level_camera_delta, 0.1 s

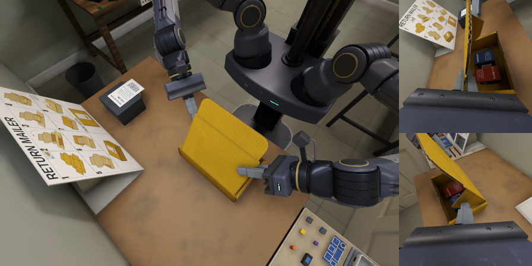R -22 500 314, 29 65 -71, -92 0 -39, 0. L 105 490 151, -77 57 29, 61 52 60, 6. Base. Camera 643, -1 88 47, 100 2 0

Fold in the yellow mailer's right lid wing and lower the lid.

R509513506499482499501 L509512511486500513494 B500500500
